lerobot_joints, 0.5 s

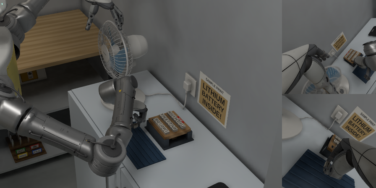R joints 58 32 -57 107 -143 83 -122, 567 19 864, 0 0 -100, 95 31 0, 5, tips 16 35 134, 17 66 135, 7 47 74, -11 44 65. L joints 103 68 -52 119 -89 101 -107, 464 144 1248, 0 0 -100, -100 0 0, 104, tips 9 10 133, 25 -112 135, 6 -113 135, -11 -113 131. Torso joints 698. Base. Camera 355 -1420 1990, 13 82 -56, 99 -16 1
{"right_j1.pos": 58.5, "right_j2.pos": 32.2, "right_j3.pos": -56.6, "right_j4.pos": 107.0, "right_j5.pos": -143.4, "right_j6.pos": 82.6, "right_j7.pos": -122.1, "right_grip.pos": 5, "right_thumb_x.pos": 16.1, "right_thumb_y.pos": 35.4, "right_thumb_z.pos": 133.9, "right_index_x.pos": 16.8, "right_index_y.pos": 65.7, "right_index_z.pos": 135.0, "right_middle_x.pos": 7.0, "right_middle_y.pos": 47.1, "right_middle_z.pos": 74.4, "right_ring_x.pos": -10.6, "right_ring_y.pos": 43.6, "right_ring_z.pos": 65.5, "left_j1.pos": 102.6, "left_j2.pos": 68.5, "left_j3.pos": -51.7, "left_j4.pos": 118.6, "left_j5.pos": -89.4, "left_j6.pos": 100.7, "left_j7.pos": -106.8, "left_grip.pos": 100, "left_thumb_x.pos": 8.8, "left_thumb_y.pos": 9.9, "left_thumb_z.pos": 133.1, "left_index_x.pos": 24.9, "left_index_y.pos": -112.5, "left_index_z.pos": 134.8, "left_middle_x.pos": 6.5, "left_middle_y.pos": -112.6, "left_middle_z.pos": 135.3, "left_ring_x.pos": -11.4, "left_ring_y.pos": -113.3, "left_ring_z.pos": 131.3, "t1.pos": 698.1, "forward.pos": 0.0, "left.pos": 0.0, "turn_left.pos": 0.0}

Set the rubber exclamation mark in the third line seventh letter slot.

{"right_j1.pos": 64.5, "right_j2.pos": 27.7, "right_j3.pos": -54.5, "right_j4.pos": 90.8, "right_j5.pos": -138.8, "right_j6.pos": 77.0, "right_j7.pos": -130.6, "right_grip.pos": 0, "right_thumb_x.pos": 16.9, "right_thumb_y.pos": 51.2, "right_thumb_z.pos": 129.1, "right_index_x.pos": 19.4, "right_index_y.pos": 51.1, "right_index_z.pos": 130.1, "right_middle_x.pos": 7.1, "right_middle_y.pos": 47.3, "right_middle_z.pos": 68.5, "right_ring_x.pos": -10.6, "right_ring_y.pos": 45.7, "right_ring_z.pos": 60.5, "left_j1.pos": 102.6, "left_j2.pos": 68.5, "left_j3.pos": -51.7, "left_j4.pos": 118.7, "left_j5.pos": -89.4, "left_j6.pos": 100.7, "left_j7.pos": -106.7, "left_grip.pos": 100, "left_thumb_x.pos": 8.8, "left_thumb_y.pos": 9.9, "left_thumb_z.pos": 133.1, "left_index_x.pos": 24.9, "left_index_y.pos": -112.5, "left_index_z.pos": 134.8, "left_middle_x.pos": 6.5, "left_middle_y.pos": -112.6, "left_middle_z.pos": 135.3, "left_ring_x.pos": -11.4, "left_ring_y.pos": -113.3, "left_ring_z.pos": 131.3, "t1.pos": 698.6, "forward.pos": 0.1, "left.pos": 0.0, "turn_left.pos": 0.0}
